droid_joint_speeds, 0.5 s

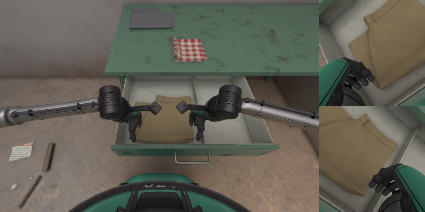R joints 48 60 -72 133 44 -81 69, 318 -135 809, -39 2 -92, 92 6 -39, 60, tips 15 9 124, 21 84 125, 4 85 125, -13 85 122, -28 87 109. L joints 60 51 -84 130 45 -82 77, 313 87 809, -40 -2 -92, -91 7 40, 60, tips 15 -9 124, 21 -84 125, 4 -85 125, -13 -85 122, -27 -87 109. Torso joints 260. Base. Head 0 52. Camera 120 0 1298, 53 0 -85, 0 -100 0

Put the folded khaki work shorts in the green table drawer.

[-0.13, 0.11, -0.07, 0.23, -0.20, -0.01, 0.15, 0.38, 0.000, 0.000, 0.000, 0.000, 0.000, 0.000, 0.000, 0.000, 0.000, 0.000, 0.000, 0.000, 0.000, 0.000, 0.000, -0.10, 0.07, -0.08, 0.22, -0.21, -0.05, 0.16, 0.37, 0.000, 0.000, 0.000, 0.000, 0.000, 0.000, 0.000, 0.000, 0.000, 0.000, 0.000, 0.000, 0.000, 0.000, 0.000, 0.001, 0.000, 0.000, 0.000, 0.00, 0.00]
